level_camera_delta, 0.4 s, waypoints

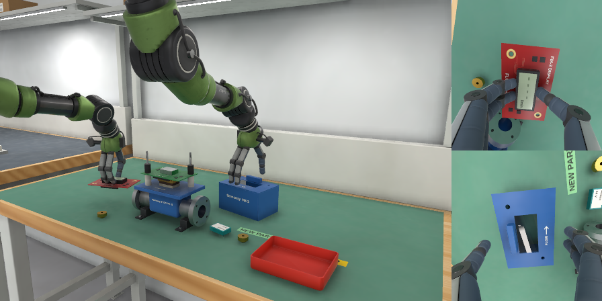R 73 288 1013, -1 100 0, -67 0 -74, 120, tips 0 -69 145, 12 68 147, -12 68 147. L -362 317 1074, -1 100 -1, 23 1 97, 29, tips 0 22 145, 12 -23 147, -12 -23 146. Base. Camera 404, 0 21 98, 100 0 0

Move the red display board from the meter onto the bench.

R500500500500500500501t500500500i500500500m500500500 L491531506501499500485t500486495i500513496m500512497 B500500500
